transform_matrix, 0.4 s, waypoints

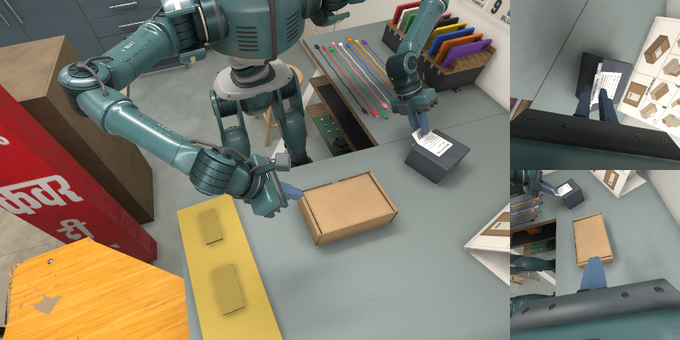R 543 -113 225, 5 70 -71, 100 -9 -1, 0. L 418 366 94, 56 25 -79, 75 24 61, 15. Base. Camera 801 -260 724, -57 15 -81, 34 94 -7
right matrix: 0.069 0.996 0.054 0.543 0.705 -0.087 0.704 -0.113 0.706 -0.011 -0.708 0.225; gripper: 0.000
left matrix: -0.341 0.753 0.563 0.418 0.938 0.238 0.250 0.366 0.054 0.613 -0.788 0.094; gripper: 0.015
base: 0.000 0.000 0.000

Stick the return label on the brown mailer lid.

right matrix: 0.069 0.996 0.054 0.542 0.705 -0.087 0.704 -0.113 0.706 -0.010 -0.708 0.225
left matrix: -0.341 0.752 0.564 0.417 0.939 0.237 0.250 0.365 0.054 0.615 -0.787 0.100; gripper: 0.009
